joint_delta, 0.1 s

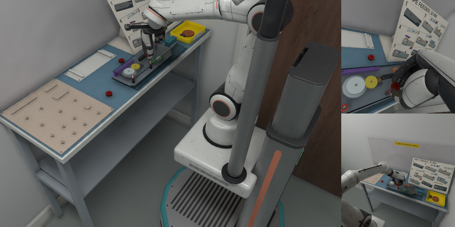R joints 3 -18 129 -47 52 47, 496 -93 96, 1 1 -100, 72 -69 0, 15, tips 22 50 175, 34 87 178, 8 85 177, -15 61 80, -31 59 72. Torso joints 384. Base. Camera -232 810 872, 40 -59 -70, -83 -56 0

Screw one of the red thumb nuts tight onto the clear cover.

R505501516500479509486t502524491i498488496m500489495r500500500l501500500 B500500500
